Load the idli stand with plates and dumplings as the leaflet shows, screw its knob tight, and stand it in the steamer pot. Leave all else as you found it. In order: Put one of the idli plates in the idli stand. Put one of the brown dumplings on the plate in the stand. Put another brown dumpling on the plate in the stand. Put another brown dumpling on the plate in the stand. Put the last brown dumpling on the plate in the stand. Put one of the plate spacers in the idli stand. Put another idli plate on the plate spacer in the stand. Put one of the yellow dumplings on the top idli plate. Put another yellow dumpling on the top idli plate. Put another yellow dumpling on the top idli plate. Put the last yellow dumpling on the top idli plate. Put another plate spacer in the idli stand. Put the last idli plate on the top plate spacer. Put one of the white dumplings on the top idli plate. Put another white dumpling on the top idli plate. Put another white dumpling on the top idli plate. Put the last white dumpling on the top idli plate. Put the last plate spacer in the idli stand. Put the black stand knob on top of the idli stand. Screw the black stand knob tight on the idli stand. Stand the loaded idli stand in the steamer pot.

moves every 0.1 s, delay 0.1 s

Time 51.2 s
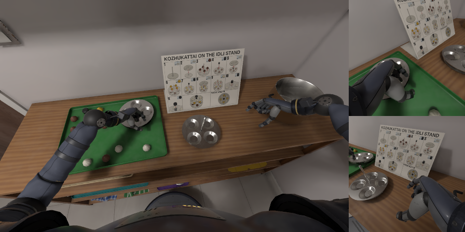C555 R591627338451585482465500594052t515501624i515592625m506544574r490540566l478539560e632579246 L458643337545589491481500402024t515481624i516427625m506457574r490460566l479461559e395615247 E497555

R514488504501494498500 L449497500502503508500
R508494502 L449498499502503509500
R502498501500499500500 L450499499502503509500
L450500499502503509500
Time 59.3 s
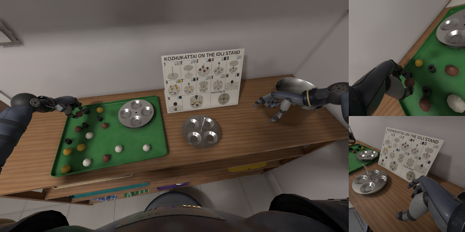C555 R598622340455587478456500590052t515501624i515592625m506544574r490540566l478539560e632578251 L381641352499600500483500401014t516474624i515434625m507456565r490459558l478459552e376594249 E497555

L552489496
L553492496
L553494496
L553495497t500493498i501507498m500499500
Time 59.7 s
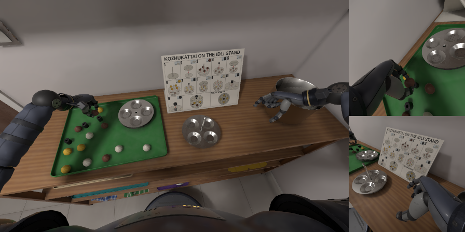C555 R598622340455587478456500590052t515501624i515592625m506544574r490540566l478539560e632578250 L407636350500600500483500401013t516473624i515434625m507456565r490458557l478459552e379598251 E497555

L554497497
L554498496
L553499496
L553500496
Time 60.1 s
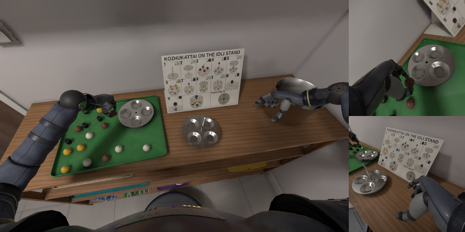C555 R598622340455587478456500590052t515501624i515592625m506544574r490540566l478539560e632578250 L428635348500600500483500401013t516473624i515434625m507455565r490458557l478459552e385604255 E497555

L554501497
L554502496
L553502496
L553503496
